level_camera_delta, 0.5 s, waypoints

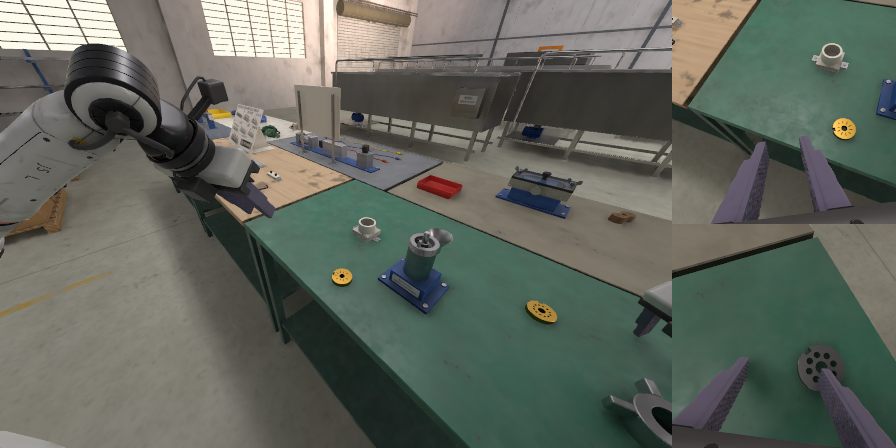R 669 463 220, 48 87 9, 19 0 -98, 82. L -155 228 385, 19 81 56, 95 0 -32, 37. Camera 488, 0 57 82, 100 0 0

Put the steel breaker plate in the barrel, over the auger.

R499503499500500500500 L500500500
